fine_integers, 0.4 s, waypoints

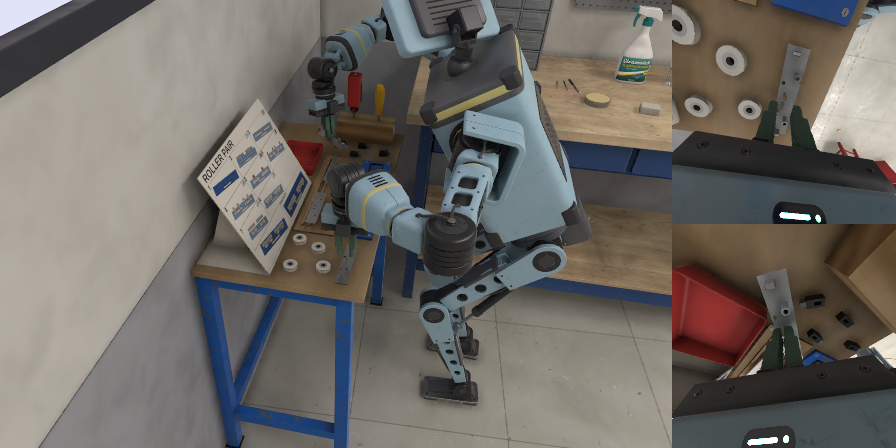R 512 -149 68, -15 15 -98, -67 -75 -1, 4. L 353 386 48, -1 0 -100, -100 1 1, 20. Base. Camera 160 1437 951, 16 -78 -61, -98 -21 1
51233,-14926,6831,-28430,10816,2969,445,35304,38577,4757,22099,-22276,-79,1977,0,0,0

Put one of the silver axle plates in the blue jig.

39811,-5060,6894,-24508,17276,2684,0,35303,38592,4775,22101,-22275,-48,1977,-2,3,0
